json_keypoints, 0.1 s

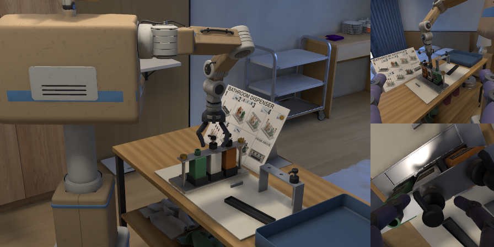R 322 -447 992, 0 0 -100, -1 -100 0, 61, tips 0 -39 146, 0 38 147. L 364 152 1260, -13 -99 -7, -99 14 -7, 126, tips 0 75 146, 0 -74 147. Base. Camera -1429 -368 1784, 93 2 -37, 2 -100 0
{"right": {"points": [321.8, -447.2, 1111.5, 322.3, -406.9, 991.5, 321.7, -487.5, 991.5], "thumb": [0.0, -38.8, 146.1], "index": [0.0, 38.5, 146.8]}, "left": {"points": [380.5, 270.6, 1268.9, 292.2, 162.1, 1255.6, 436.6, 141.9, 1265.2], "thumb": [0.0, 74.6, 146.0], "index": [0.0, -74.1, 146.5]}, "base": [0.0, 0.0, 0.000]}

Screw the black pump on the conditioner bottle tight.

{"right": {"points": [321.9, -447.2, 1111.5, 322.4, -411.6, 991.5, 321.7, -482.8, 991.5], "thumb": [0.0, -34.6, 146.0], "index": [0.0, 34.0, 146.7]}, "left": {"points": [380.6, 270.8, 1268.8, 292.4, 162.4, 1255.5, 436.7, 142.1, 1265.2]}}
